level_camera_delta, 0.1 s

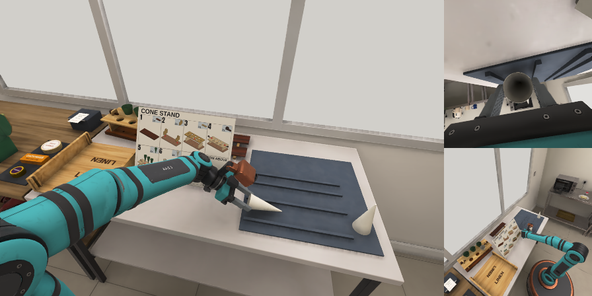R 97 653 540, 80 57 -17, 21 0 98, 55. Camera 700, 0 61 79, 100 -1 0

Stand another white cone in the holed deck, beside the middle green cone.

R486443525503501503496
